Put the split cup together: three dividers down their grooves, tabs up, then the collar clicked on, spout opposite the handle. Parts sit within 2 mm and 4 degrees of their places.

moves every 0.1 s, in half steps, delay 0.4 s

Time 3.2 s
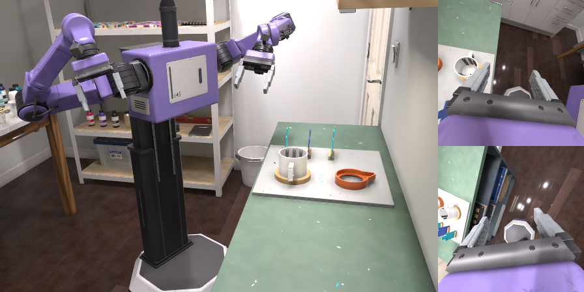C522 R423571510529590469406521473094e352580553 L527576556466568435407487535070e572538671

L598584558518494481500
L596588557517494483500
L589598553516496484500
L578604547514496486500
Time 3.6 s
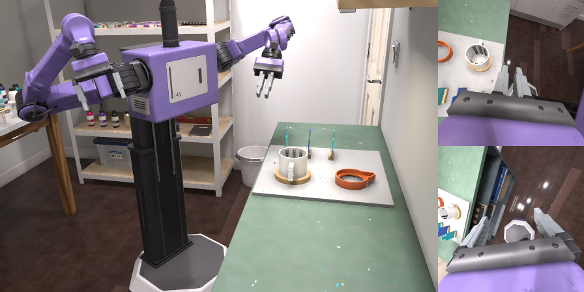C522 R423571510529590469406521473094e352580553 L539585563472574439406491532016e572542677

L560604534510498488500
L540598523508498491500
L521588512
L508576506
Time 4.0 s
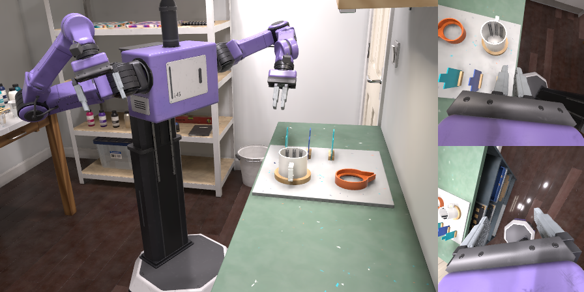C522 R423571510529590469406521473094e352580553 L554600571480581445404497529016e572547685

L503560503
L502544501
L500526500
hold
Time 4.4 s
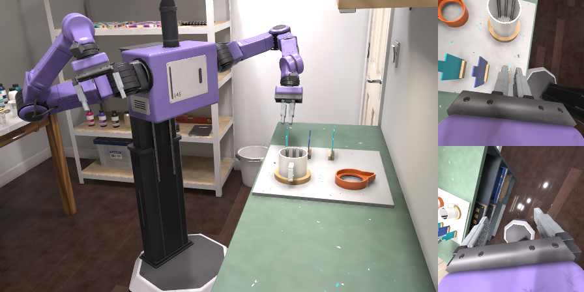C522 R423571510529590468406521473094e352580553 L560615575484584448404500528016e572552686

L500504500
hold
hold
hold
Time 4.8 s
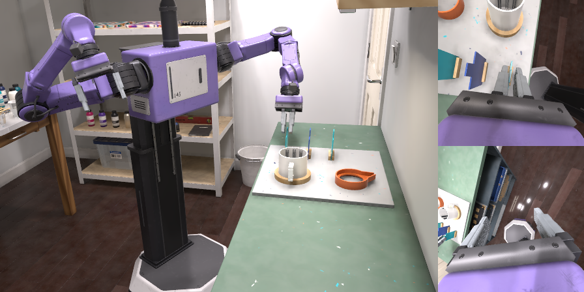C522 R423571510529590468406521473094e352580553 L561622575485584448404500528016e573553685

L499496502
L499494502
L497494500500498500500
hold
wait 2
